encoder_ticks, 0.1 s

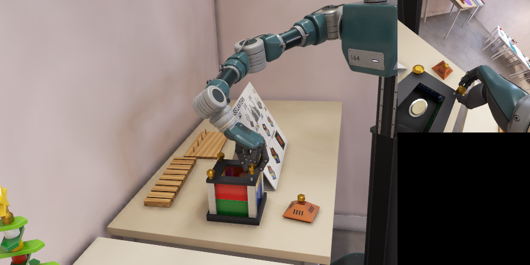R joints 80 9 -93 44 123 -86 -102, 586 34 184, 0 1 -100, -67 74 1, 17, tips 15 30 124, 24 63 125, 6 61 126, -10 43 56, -22 41 51. Torso joints 819. Base. Camera 1222 891 714, -45 -81 -36, -85 51 -9
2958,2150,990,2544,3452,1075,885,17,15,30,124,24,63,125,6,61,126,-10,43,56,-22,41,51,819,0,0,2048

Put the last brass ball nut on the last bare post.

2953,2149,990,2537,3450,1075,877,2,17,46,119,22,53,122,6,55,123,-10,42,56,-21,41,51,819,0,0,2048
